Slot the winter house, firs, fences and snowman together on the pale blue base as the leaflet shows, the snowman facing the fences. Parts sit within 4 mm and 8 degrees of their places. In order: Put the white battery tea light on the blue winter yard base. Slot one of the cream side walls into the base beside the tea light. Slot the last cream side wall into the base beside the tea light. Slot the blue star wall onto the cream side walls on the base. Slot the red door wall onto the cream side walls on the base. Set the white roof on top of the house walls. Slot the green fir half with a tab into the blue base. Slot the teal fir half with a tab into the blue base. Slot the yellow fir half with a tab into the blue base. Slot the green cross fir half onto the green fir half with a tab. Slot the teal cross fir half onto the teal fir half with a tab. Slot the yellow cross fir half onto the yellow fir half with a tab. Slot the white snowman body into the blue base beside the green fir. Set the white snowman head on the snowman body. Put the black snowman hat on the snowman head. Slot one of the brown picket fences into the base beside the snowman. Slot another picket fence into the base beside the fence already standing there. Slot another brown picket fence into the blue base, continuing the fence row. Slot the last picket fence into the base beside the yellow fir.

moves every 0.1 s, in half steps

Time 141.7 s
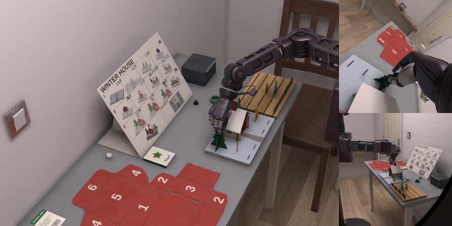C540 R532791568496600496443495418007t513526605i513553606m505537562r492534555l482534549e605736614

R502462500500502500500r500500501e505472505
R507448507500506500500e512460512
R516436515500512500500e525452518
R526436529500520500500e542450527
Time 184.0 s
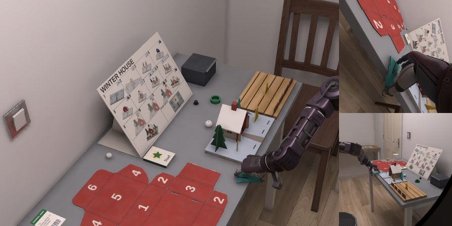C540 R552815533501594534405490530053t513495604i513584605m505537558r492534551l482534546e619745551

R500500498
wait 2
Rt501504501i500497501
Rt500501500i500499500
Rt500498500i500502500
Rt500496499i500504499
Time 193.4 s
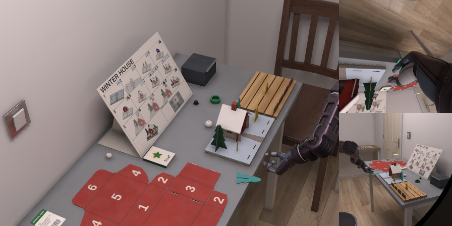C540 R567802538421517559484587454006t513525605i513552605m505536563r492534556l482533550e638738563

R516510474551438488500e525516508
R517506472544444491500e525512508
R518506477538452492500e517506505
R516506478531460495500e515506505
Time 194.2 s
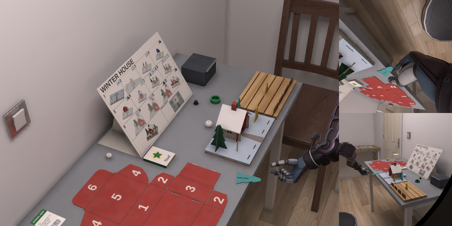C540 R571804530402508518506599490006t513525605i513552605m505536563r492534556l482533550e645741565

hold
R496506497
R492516499
R488530500
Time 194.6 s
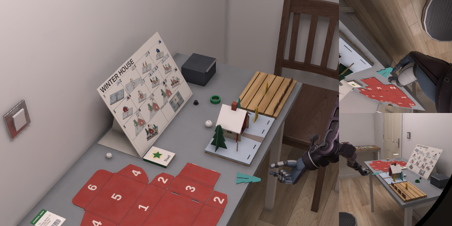C540 R570806530402508518506599490006t513525605i513552605m505536563r492534556l482533550e644742565

R484540501502500500500
R482546501e496546489
R482544501e504552488
R488532500e506540491
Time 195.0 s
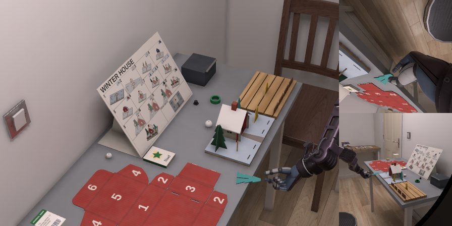C540 R566815531402508518506599490006t513525605i513552605m505536563r492534556l482533550e644750563

R492520499
R496510499
hold
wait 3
R496500499
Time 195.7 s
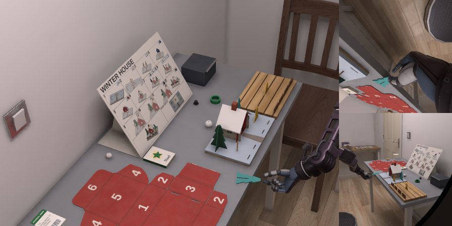C540 R566817531402508518506599490006t513525605i513552605m505536563r492534556l482533550e644753562

R491500503
R487500504
R484500501500498502500
R482500501
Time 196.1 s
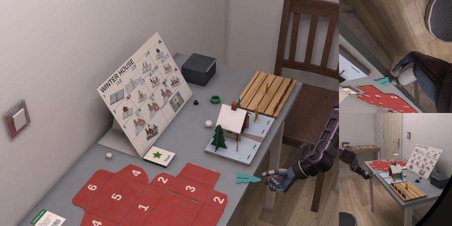C540 R564817532402507518506599490006t513525605i513552605m505536563r492534556l482533550e643753562

R482500501500500500500
R482500501
R482500501
R482498501
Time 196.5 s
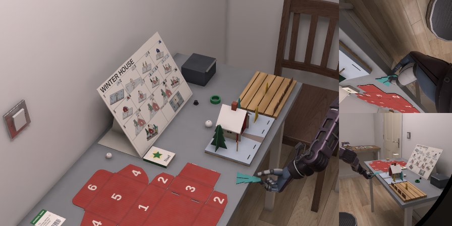C540 R560817533402507518506599490006t513525605i513552605m505536563r492534556l482533550e640753561

R484498501
R490500500
hold
hold
Rt500506500i501495500
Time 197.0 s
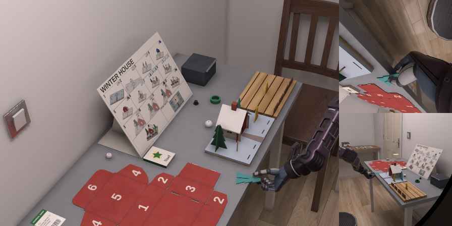C540 R558817533402507518506599490006t513525605i513552605m505536563r492534556l482533550e639752561

hold
Rt499506500i500495500
Rt500506500i500495500
Rt500506500i500495500
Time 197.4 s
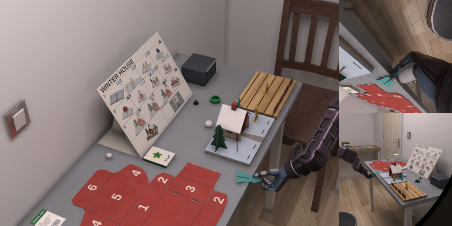C540 R558817533402507518506599490000t512532605i513547606m505536563r492534556l482533550e639752561

Rt500502499i500497499m500500499r500500499
Rt500503498i500497498m500500498r500500498l500500499
Rl500500498
Ri500500499m500500498r500500498
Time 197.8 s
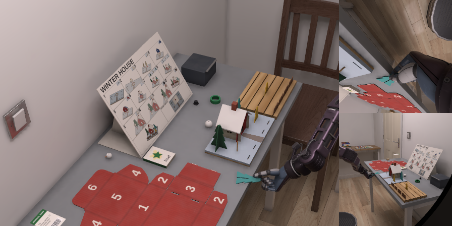C540 R558817533402507518506599490000t512531605i514543605m505536561r492534554l482533549e639752561

R498496498i500501499m500500498
R498494498
R498488498
R500484498
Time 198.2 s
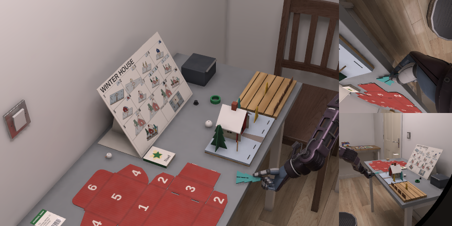C540 R558816533402507518506599490000t512531605i514543605m505537559r492534553l482533548e639751561

R498476500
R496470501
R494464501
R491460503
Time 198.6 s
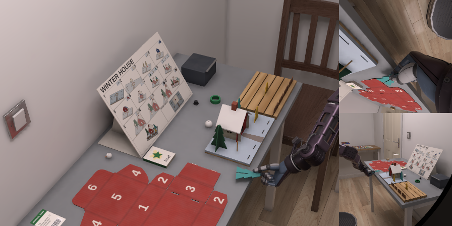C540 R557810533402508518506599490000t512531605i514543605m505537559r492534553l482533548e638747562

R485454506
R478450509
R472450512
R467452515t502505499r500501499l501500499
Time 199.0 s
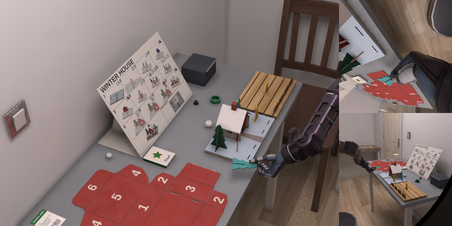C540 R553801535402508518506599490000t512531605i514543605m505537559r492534553l482533548e636738563

R460456520
R456462521
R458472519e481478491
R465482518e490498496
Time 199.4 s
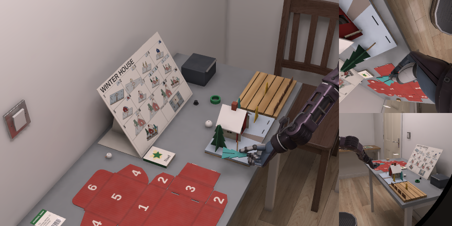C540 R545793540402507518506599490000t513531605i514543605m505537559r492535552l482533547e633730561

R476492512e496506497
R485496508e498510500
hold
hold
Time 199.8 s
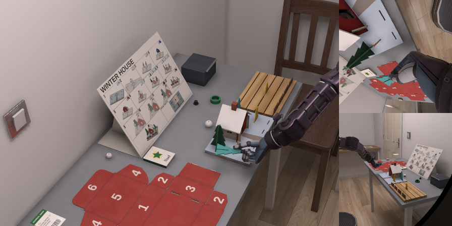C540 R541792542402508518506599490000t513531605i514543605m505537559r492535552l482533547e632731561

hold
hold
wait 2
R500498500500504498500
R500496502499510496500
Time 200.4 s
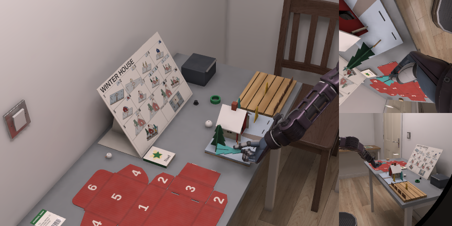C540 R542792542402508520506599490000t513531605i514543606m505537559r492535552l482533547e632731561

R501494504497516491500
R505492507496524487500e478466486
R507490509495530483500e469454479
R507488509495532481500e466452474
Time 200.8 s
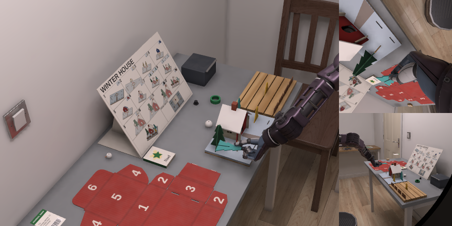C540 R543791545408518535513598485000t513531605i514544606m505537559r492535552l482533547e628725558

R507488507493536481500e464454470
R509488506489540478500e463454466
R509488506485544477500e465454464
R512486504484546477500e466458462
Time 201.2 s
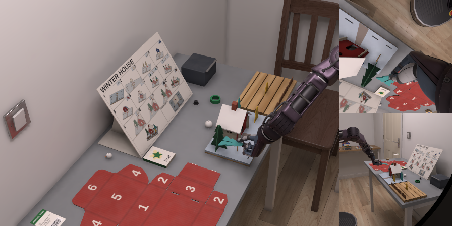C540 R545789547425535557522593472000t513531605i514544606m505537559r492535552l482533547e621716552

R512486500482548477500e470464463
R512486498477550478500e473472465
R513484496471554477500e477480470
R515482494465562478500e480486474
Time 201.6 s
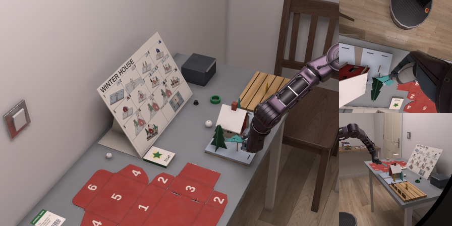C540 R549787548457555571521583448000t513532605i514544606m505537559r492535552l482533547e615710545

R516480488455574480500e485496483
R520474479442590484500t500505498i500500499e500508502
R526464468424610494500e525518532
R526456464420612505500e557522560
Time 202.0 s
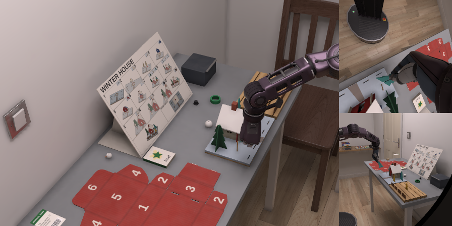C540 R554782543505586551479550416000t513532605i514544606m505537559r492535552l482533547e615711545

R524454463431598515500e577528573
R522456465448576520500e582534570
R518458464460562520500e581538560
R516460466470550521500e573530547
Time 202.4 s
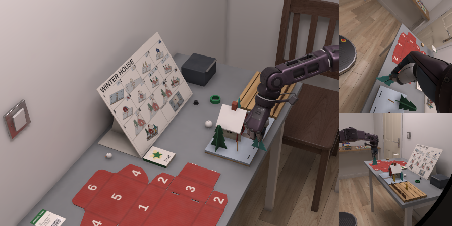C540 R559773535509599513433516428000t513532605i514544606m505537559r492535552l482533547e631717559

R511462467476542520500e560516532
R511464469481536517500e547506522
R508466473485528516500e540502517
R508470477490522513500e533494511
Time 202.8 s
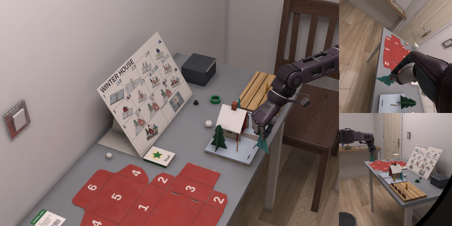C540 R560766529498600500417498445000t513532605i514544606m505537559r492535552l482533547e641719564

R505476481492516511500e523488506
R505482485493510507500
R502488488495506503500
R501494494
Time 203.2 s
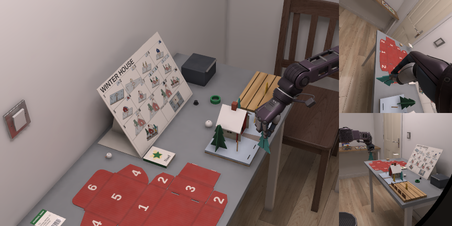C540 R561763527493600496413492451000t513532605i514544606m505537559r492535552l482533547e645717565

hold
hold
B502500500
B509499500
B521498500
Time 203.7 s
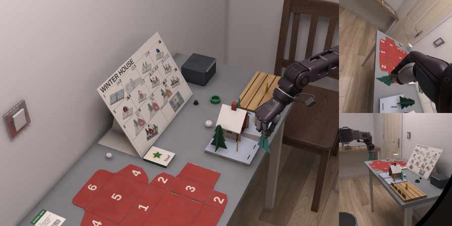C540 R561762527493600496413492451000t513532605i514544606m505537559r492535552l482533547e644716566

B534497501
B544497501
B551496501
B556495501
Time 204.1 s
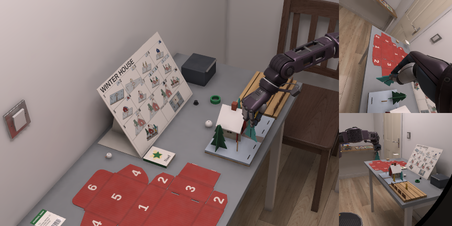C540 R551763543494600496413492451000t513532605i514544606m505537559r492535552l482533547e635717581

B559495501
B560495501
B557496501
B551496501
